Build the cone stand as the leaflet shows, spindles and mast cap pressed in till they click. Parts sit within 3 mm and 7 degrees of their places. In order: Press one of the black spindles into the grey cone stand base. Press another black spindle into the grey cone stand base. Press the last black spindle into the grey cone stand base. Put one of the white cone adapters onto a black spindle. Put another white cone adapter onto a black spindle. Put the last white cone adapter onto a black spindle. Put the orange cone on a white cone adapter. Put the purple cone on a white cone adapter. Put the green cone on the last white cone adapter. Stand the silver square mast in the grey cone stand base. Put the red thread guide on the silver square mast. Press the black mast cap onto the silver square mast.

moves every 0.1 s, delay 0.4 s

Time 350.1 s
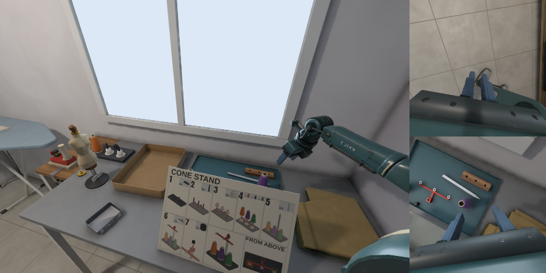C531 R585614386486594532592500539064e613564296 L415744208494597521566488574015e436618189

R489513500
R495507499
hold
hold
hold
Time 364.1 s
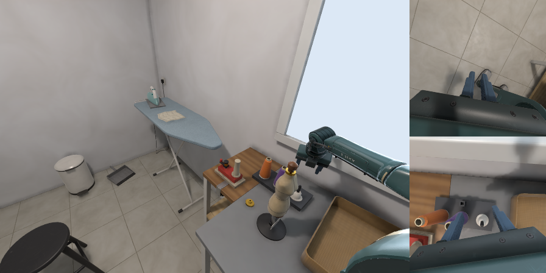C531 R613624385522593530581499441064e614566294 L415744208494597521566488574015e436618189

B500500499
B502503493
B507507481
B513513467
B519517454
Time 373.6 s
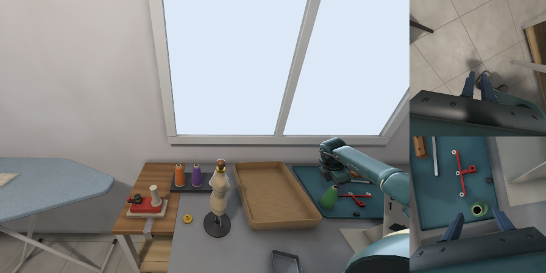C531 R637636369539592500499500400064e612569295 L415744208494597521566488574015e436618189

hold
hold
R500499500499500500495
hold
R500500500500500500495
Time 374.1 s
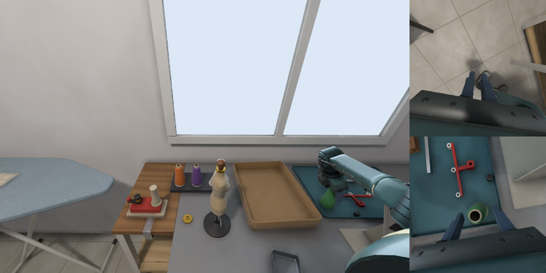C531 R638644368539592500499500400064e609573296 L415744208494597521566488574015e436618189

R500500500
R500500500500500500495
R500500501500500500500
R500500500500500500495
R500500500
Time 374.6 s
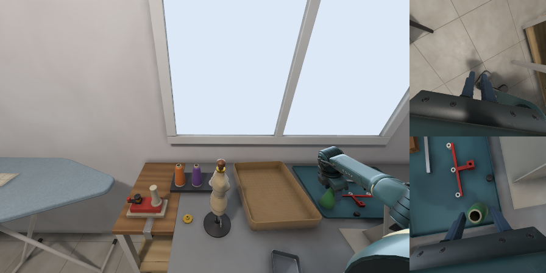C531 R638644368539592499499500400055e609573297 L415744208494597521566488574015e436618189

R500500500500500500495
hold
R500500500500500500495
hold
hold
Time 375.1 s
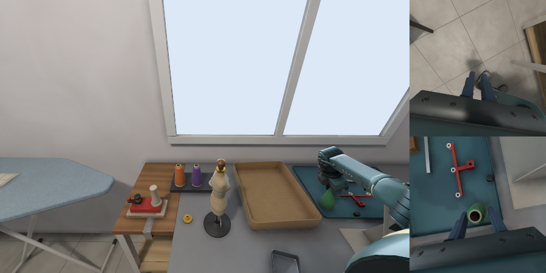C531 R638644368539592499499500400041e609573297 L415744208494597521566488574015e436618189

hold
R500493500500500500495
R499484501500499500500
R496472503500494500500
R492463506500488500500
R483462513500480500500
R475465519500473500500
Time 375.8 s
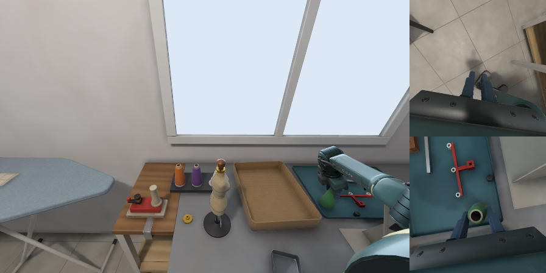C531 R638643368539592499499500400039e609573296 L415744208494597521566488574015e436618189

R469474523500470500500
R467482525500470500500
R464487526500469500500
R463488526500469499500
R463487526500470499500
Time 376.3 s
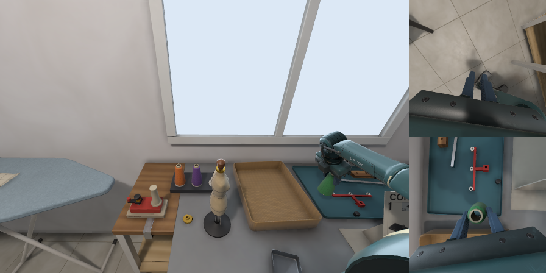C531 R631626374538592510527500404039e615565293 L415744208494597521566488574015e436618189

R463487526500471500500
R465489524500474500500
R469490521501479500500
R477492516501485500500
R486495510500491500500
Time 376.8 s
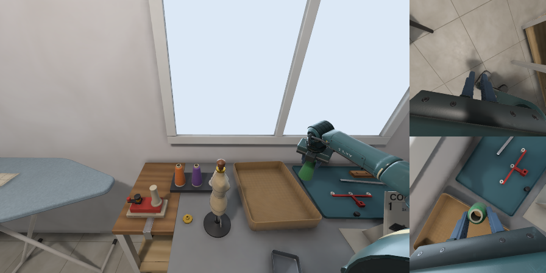C531 R613618387527592529574499433039e612565297 L415744208494597521566488574015e436618189

R492497505
hold
hold
hold
B499499502
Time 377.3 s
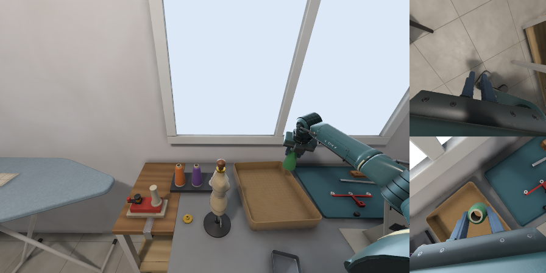C531 R599613397515592537592500461039e606567303 L415744208494597521566488574015e436618189

B495496509
B489491520
B483485531
B478480541
B473476551
B469472559
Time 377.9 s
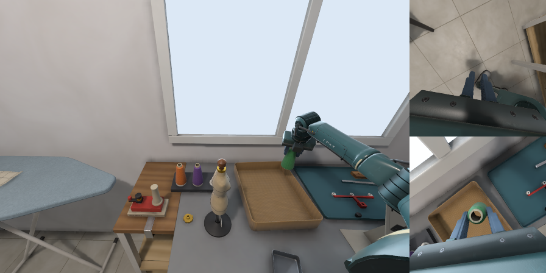C531 R598613397515592537592500462039e606567303 L415744207494598521566488574015e436618189

B466468566
B463464572
B460462577
B459460580
B458460581
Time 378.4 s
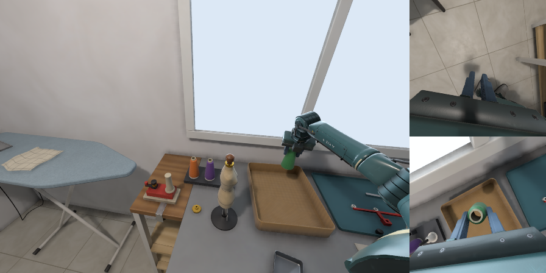C531 R598613397515592537592500462039e606567302 L415744208494598521566488574015e434618192

B458459582
B459460581
B460461579
B462464574
B464466569
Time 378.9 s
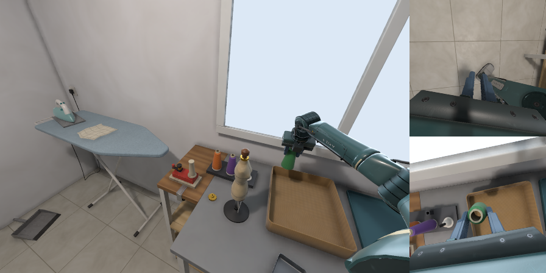C531 R598613397515592537592500462039e606567302 L415744208494597522566488574015e433618193

B468470561
B472474555
B477479545
B481483536
B486488526
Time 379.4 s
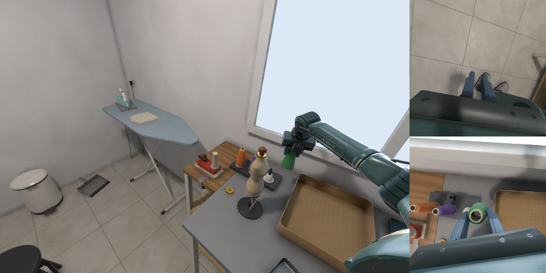C531 R598613397515592537592500462039e606567302 L415744208494597522566488574015e434618192

B492493515
hold
hold
hold
hold
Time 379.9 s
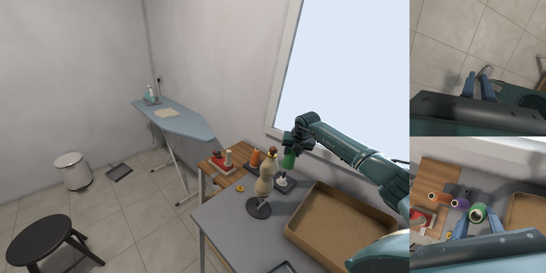C531 R598613397515592537592500462039e605567303 L415744208494597522566488574015e436618190

hold
hold
R501508499
R502516499
R502525499499499500500
R502530499
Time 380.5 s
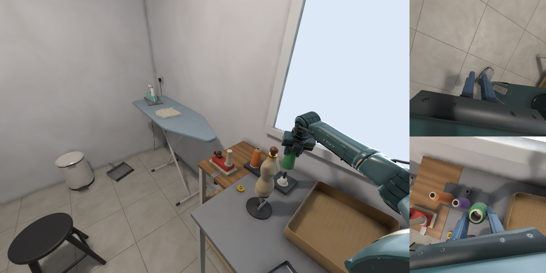C531 R598613397515592537592500462039e606567303 L415744208494597521566488574015e436618189

R500528499
R501522499
R500518500
R500519500
R500518500
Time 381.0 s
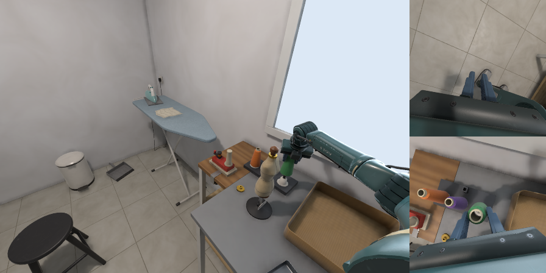C531 R599624397515592536593500463039e605569303 L415744208494597521566488574015e436618189

R501515500
R500512500
R500511499
R500508500
R500505500
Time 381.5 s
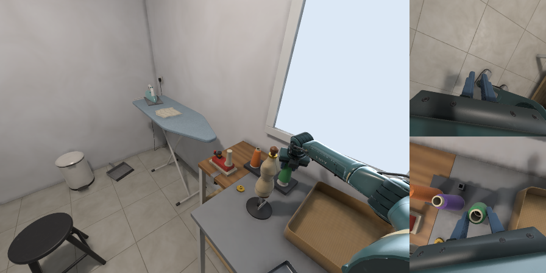C531 R599634397515592536593500463039e603573303 L415744208494597521566488574015e436618189

hold
hold
R500502500499500500519
hold
hold
hold
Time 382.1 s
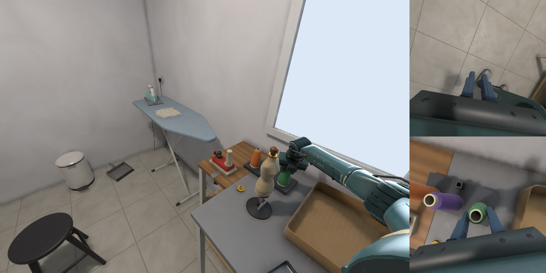C531 R599638397515592537593500463039e602575303 L415744208494597521566488574015e437618189

hold
hold
R499495499
R499488498
R500484491498504501500
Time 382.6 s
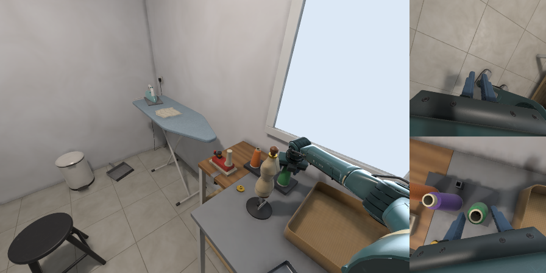C531 R599639397515592536593499463058e601575303 L415744208494597521566488574015e436618189

R501484482495510503500
R501490474492518505500
R501498472490525507500
R501503472489529509500
R501503474489530510500
R501503475490530511500
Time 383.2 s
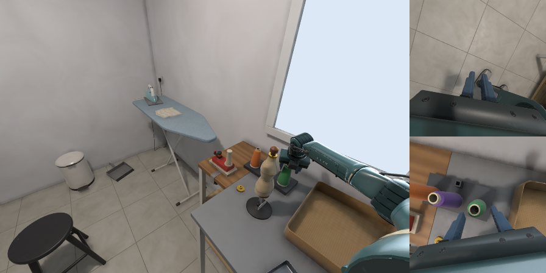C531 R599633393516594532590500457058e605573302 L415744208494597521566488574015e436618189

R499503475491529512500
R499502476493527512495
R499501478495525511500
R499501481497520509495
R499501486498514507500
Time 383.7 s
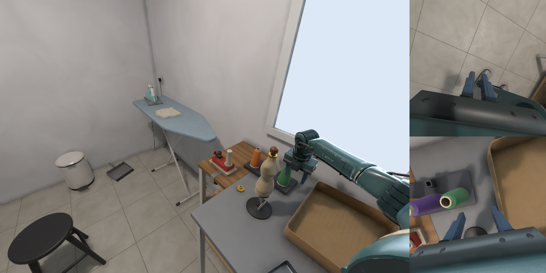C531 R599633379509599507558500418058e606572301 L415744208494597521566488574015e436618189

R499501491499508504495
R499501496499503502500
R500500499500500501495
hold
R501500501500500500494
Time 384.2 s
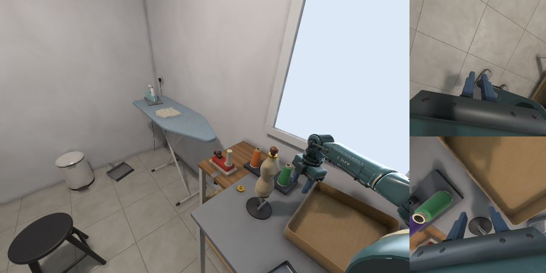C531 R599634368492600498521499402049e611571295 L415744208494597521566488574015e436618189

R500500501
hold
B499499499
B494497498
B487494497
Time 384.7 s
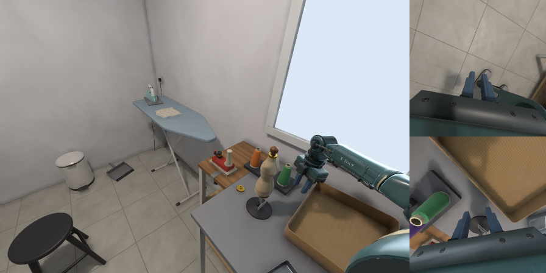C531 R599634367490599497518499402033e612571294 L415744208494597521566488574015e436618189

B479491495
B471487493
B464484492
R501500499 B459481490
B454479489
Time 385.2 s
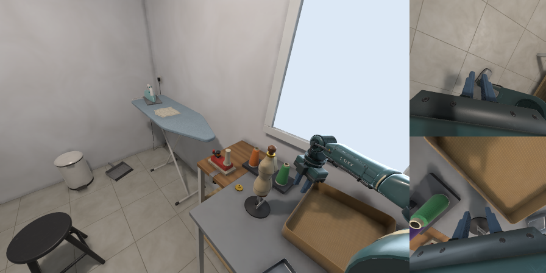C531 R599634367490599497518499402033e612571294 L415744207494598521566488574015e437618188

B448477487
B443475486
B440473485
B437472485
B435471485
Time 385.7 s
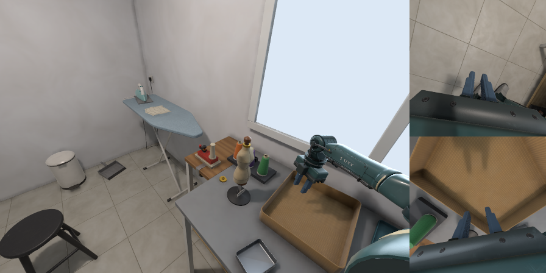C531 R599634367490599497518499402033e612571294 L415744207494598521566488574015e437618189

B434471484
B433470484
B433470484
B435471484
B436472484
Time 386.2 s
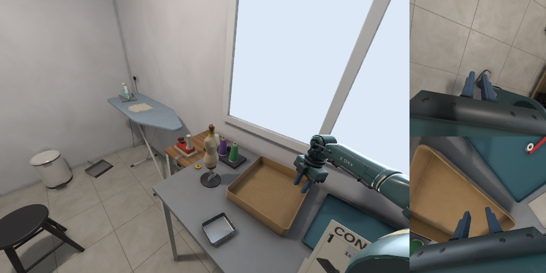C531 R599634367490599497518499402033e612571294 L415744208494597521566488574015e436618189

B439473485
B442474486
B447476488
B452478489
B457481490
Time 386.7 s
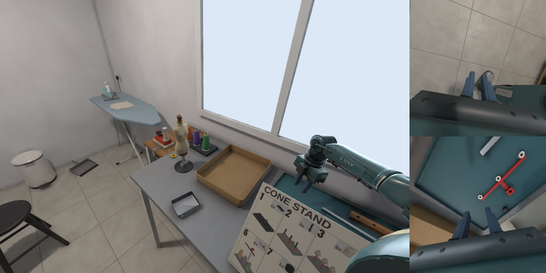C531 R599634367490599497518499402033e612571294 L415744208494597522566488574015e436618189

B463484491
B469486492
B476489494
B484492496
B491496498
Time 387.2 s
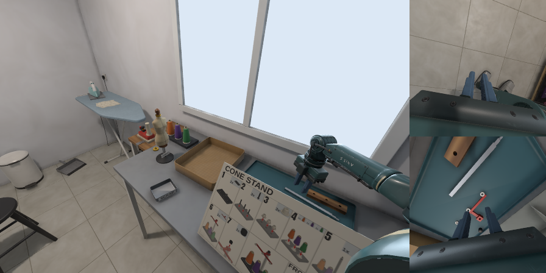C531 R598634367490599497518499402033e612571294 L415744208494597522566488574015e436618189

hold
hold
hold
hold
hold
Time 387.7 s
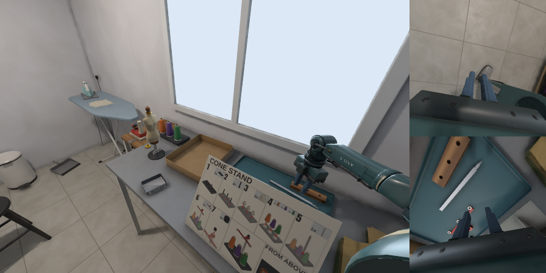C531 R598634367490599497518499402033e612571294 L415744208494597522566488574015e436618189

R502503501500504502500
R503506503500510505500
R505510505500517508500
R506512506500522511500
R506513507501526513500
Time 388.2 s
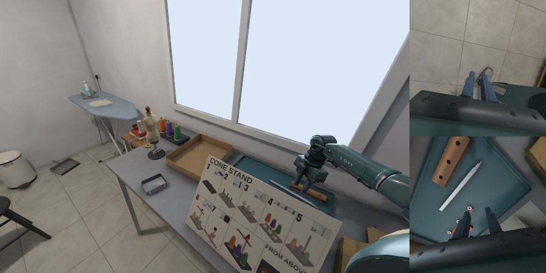C531 R599634367490599497518499402033e612571294 L415744208494597521566488574015e436618189

R506512508503527514500
R507511509504528513500
R507511509505528513500
R508511510507528513500
R509512510508526511500
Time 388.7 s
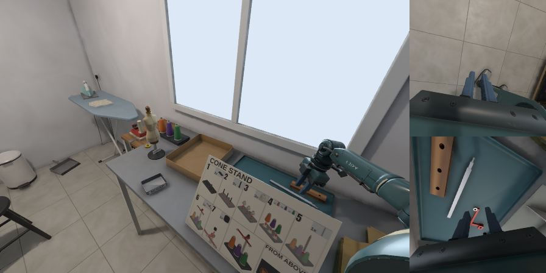C531 R601639370474597503486500401033e611574294 L415744208494597521566488574015e436618189

R511513510507522508500
R511514510506517506500
R510514508504510504500
R509512506
R505507503
